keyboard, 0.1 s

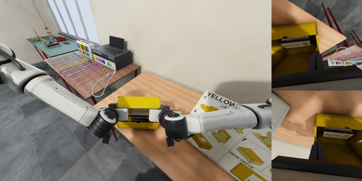R 128 438 319, 4 68 73, -100 -3 7, 2. L -96 435 328, 1 67 74, -100 2 0, 2. Base. Camera 574, 0 67 74, 100 0 0

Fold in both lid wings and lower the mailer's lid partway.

R> a4 f4 s3 i2 x2 L> f4 s1 i2 x2
